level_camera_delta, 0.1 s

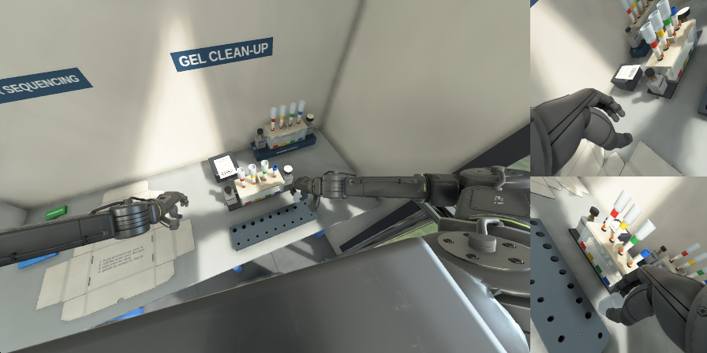R 128 616 323, 0 100 0, -67 0 75, 22, tips 12 22 105, 20 56 106, 5 57 105, -8 34 50, -18 33 45. L -277 551 235, 0 100 0, -6 0 -100, 28, tips 13 -19 105, 20 -60 106, 5 -60 105, -8 -34 55, -18 -33 50. Base. Head -14 56. Camera 1534, 0 83 56, 100 0 0

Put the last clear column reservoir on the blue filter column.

R479451525500500500485t501510497i500495498m500497499r500500499l500500499 L500500500500500500501t500500500i500499500m500500500r500500500l500500500 B500500500
